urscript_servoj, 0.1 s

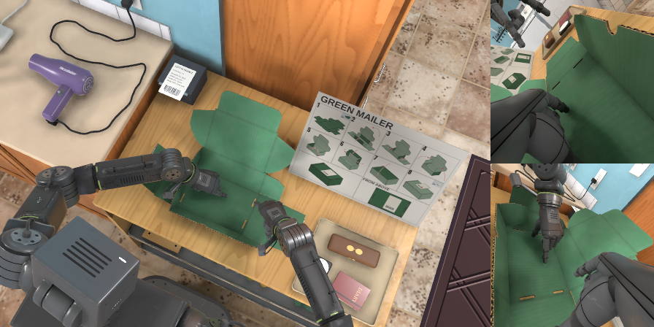R joints 23 61 -46 118 64 -44 1, 427 -174 888, -2 15 -99, 71 70 9, 60, tips 13 -10 103, 13 88 104, 5 36 62, -8 34 55, -18 33 50. L joints 38 27 -66 88 61 -50 -37, 465 10 790, 11 1 -99, -15 99 0, 63, tips 12 12 103, 12 -90 104, 5 -37 62, -8 -34 55, -18 -33 50. Torso joints 773. Base. Camera 86 -252 2230, 33 13 -94, 41 -91 2
servoj([0.3990, 1.0655, -0.8055, 2.0615, 1.1119, -0.7672, 0.0088]) # right
rq_move(65) # right
set_thumb([0.013, -0.010, 0.103]) # right
set_index([0.013, 0.088, 0.104]) # right
set_middle([0.005, 0.036, 0.062]) # right
set_ring([-0.008, 0.034, 0.055]) # right
set_little([-0.018, 0.033, 0.050]) # right
servoj([0.6600, 0.4653, -1.1442, 1.5357, 1.0641, -0.8674, -0.6446]) # left
rq_move(56) # left
set_thumb([0.012, 0.012, 0.103]) # left
set_index([0.012, -0.090, 0.104]) # left
set_middle([0.005, -0.037, 0.062]) # left
set_ring([-0.008, -0.034, 0.055]) # left
set_little([-0.018, -0.033, 0.050]) # left
set_torso([0.773])
set_base([0.000, 0.000, 0.0000])

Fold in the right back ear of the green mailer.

servoj([0.4033, 1.0629, -0.8059, 2.0575, 1.1158, -0.7709, 0.0059]) # right
set_middle([0.005, 0.037, 0.062]) # right
set_ring([-0.009, 0.034, 0.055]) # right
set_little([-0.017, 0.032, 0.050]) # right
servoj([0.6531, 0.4592, -1.1486, 1.5056, 1.0758, -0.8550, -0.6692]) # left
rq_move(103) # left
set_thumb([0.013, 0.006, 0.105]) # left
set_index([0.015, -0.088, 0.104]) # left
set_middle([0.005, -0.037, 0.061]) # left
